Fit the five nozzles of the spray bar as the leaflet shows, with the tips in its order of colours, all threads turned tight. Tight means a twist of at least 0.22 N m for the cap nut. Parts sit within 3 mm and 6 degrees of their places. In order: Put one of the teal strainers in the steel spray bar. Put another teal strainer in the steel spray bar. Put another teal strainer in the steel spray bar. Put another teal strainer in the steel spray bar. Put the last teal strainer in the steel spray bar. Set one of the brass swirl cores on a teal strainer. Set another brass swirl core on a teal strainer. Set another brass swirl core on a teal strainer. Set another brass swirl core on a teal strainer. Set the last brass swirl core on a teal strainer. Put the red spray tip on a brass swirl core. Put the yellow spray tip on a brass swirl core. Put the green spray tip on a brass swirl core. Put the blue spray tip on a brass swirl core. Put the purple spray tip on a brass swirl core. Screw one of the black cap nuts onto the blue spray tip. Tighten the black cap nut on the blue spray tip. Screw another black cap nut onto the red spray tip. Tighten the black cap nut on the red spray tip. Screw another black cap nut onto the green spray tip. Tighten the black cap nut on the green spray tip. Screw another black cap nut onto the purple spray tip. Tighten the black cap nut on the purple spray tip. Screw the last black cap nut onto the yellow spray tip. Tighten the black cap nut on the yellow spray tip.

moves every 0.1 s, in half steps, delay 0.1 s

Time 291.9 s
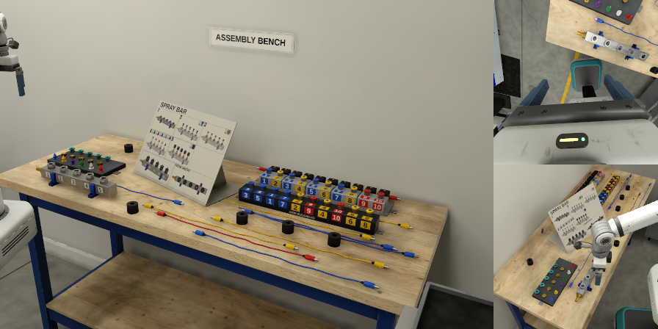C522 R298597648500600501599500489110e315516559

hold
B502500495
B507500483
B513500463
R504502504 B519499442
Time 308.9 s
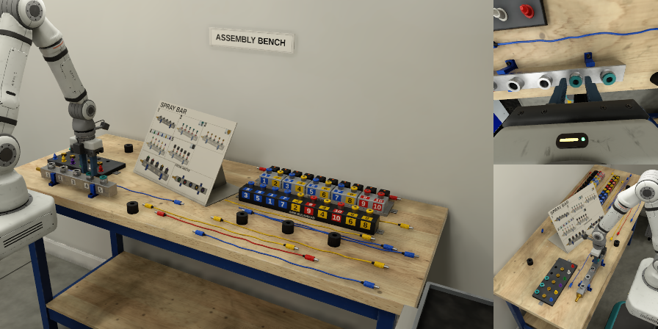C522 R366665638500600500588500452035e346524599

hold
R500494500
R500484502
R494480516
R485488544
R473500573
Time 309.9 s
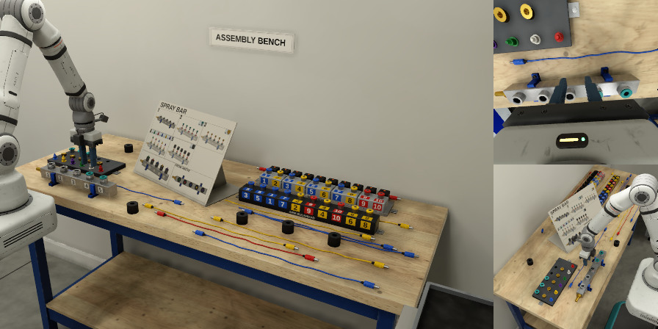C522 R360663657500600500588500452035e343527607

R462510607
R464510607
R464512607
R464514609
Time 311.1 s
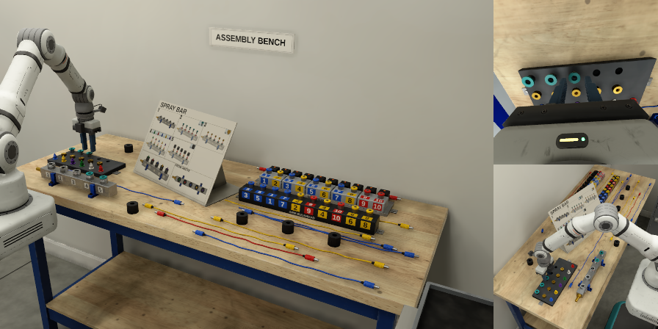C522 R342671712500600500588500452035e335553640

hold
hold
R500508500
R500518500
R498520500
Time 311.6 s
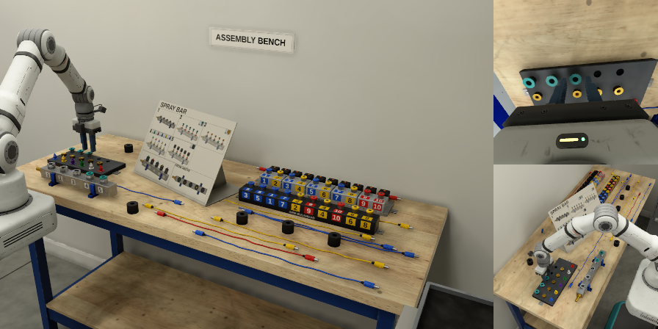C522 R342671712500600500588500452035e335554640

R500512500
R500504498
hold
hold
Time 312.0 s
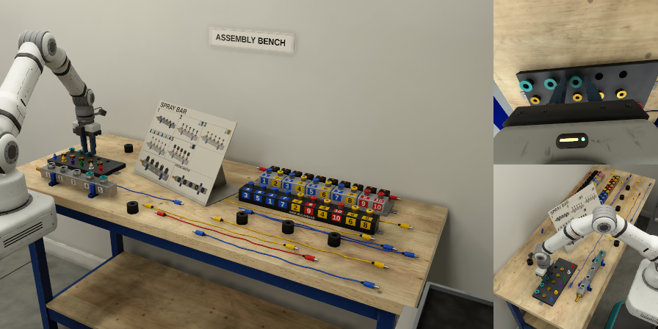C522 R342674712500600500588500452035e335555641

R500498500500500500484
hold
hold
hold
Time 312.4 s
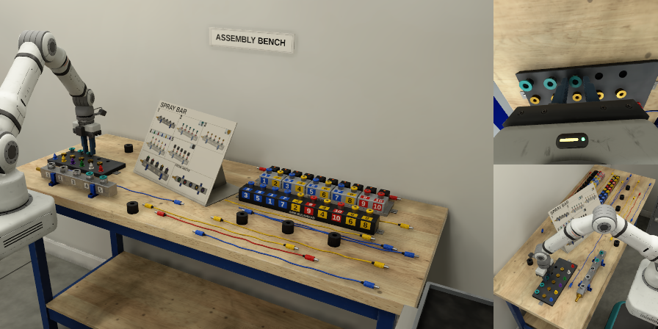C522 R342674712500600500588500452025e335555641

R500500500
hold
R500498500500500500493
R500486500500500500504
R500470496
R502464480
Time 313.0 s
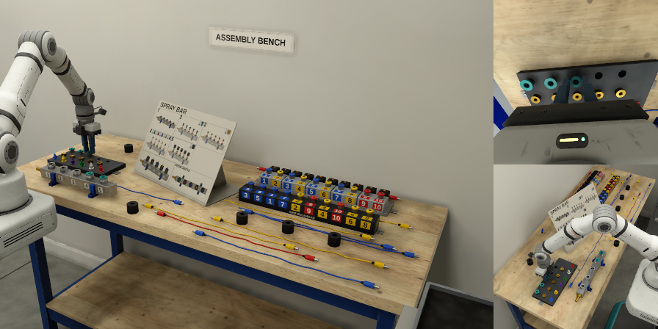C522 R342672712500600500588500452024e335555641

R507468456
R513470424
R518470398
R518470384
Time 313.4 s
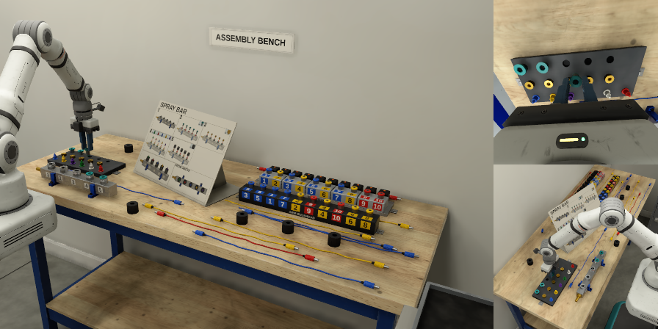C522 R343666702500600500588500452024e335547634

R520474382
R520476384
R520478382
R520478382
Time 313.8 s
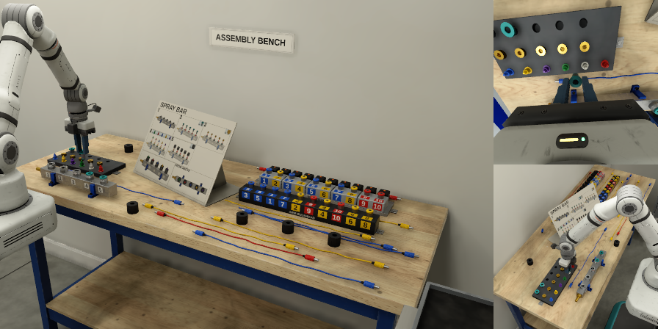C522 R347661678500600501588500452024e336533619

R520480382
R520482388
R516488398
R513494424
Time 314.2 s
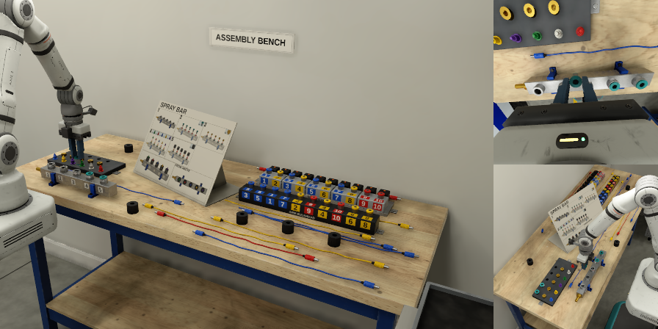C522 R350657655500600501588500452024e337524603

R509500450
R504502478
hold
R500500500
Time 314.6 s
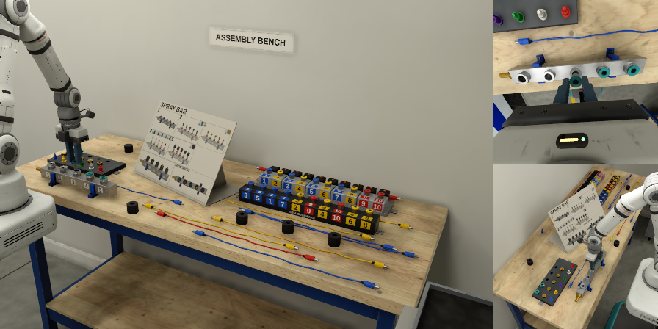C522 R351657646500600500588500452024e337521595

hold
hold
R500504500
R498508500
R498512500
